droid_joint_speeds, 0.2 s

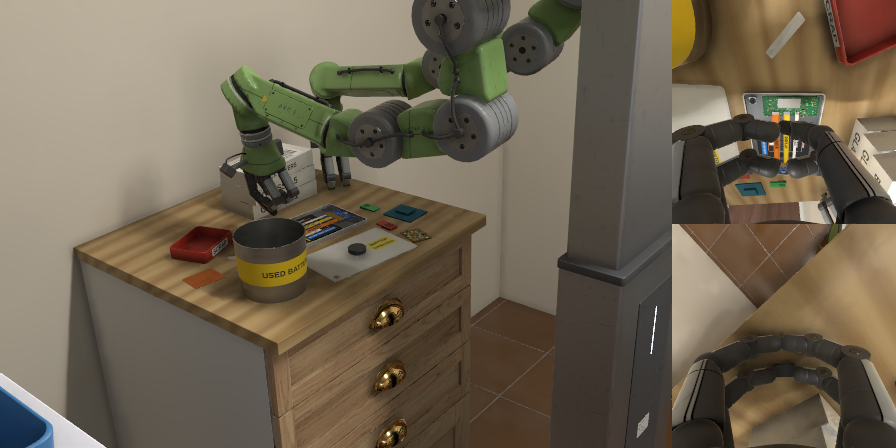R joints -11 37 25 22 31 -103 -98, 634 -92 892, -2 -2 -100, -78 62 0, 0, tips 18 -8 130, 18 4 130, -18 17 129, -18 -16 130. L joints 6 -9 73 40 57 -133 -143, 521 215 972, -2 -13 -99, 99 -14 0, 0, tips 0 0 147, 18 -11 108, -18 -11 108, -18 11 108. Torso joints 807. Base. Camera -632 1231 1628, 63 -65 -41, -74 -67 -6

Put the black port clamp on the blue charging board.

[0.00, -0.03, 0.05, 0.01, 0.02, -0.04, 0.01, 1.00, 0.000, 0.000, 0.000, 0.000, 0.000, 0.000, 0.000, 0.000, 0.000, 0.000, 0.000, 0.000, 0.00, 0.00, 0.00, 0.00, 0.00, 0.00, 0.00, 1.00, 0.000, 0.000, 0.000, 0.000, 0.000, 0.000, 0.000, 0.000, 0.000, 0.000, 0.000, 0.000, 0.000, 0.000, 0.000, 0.00]
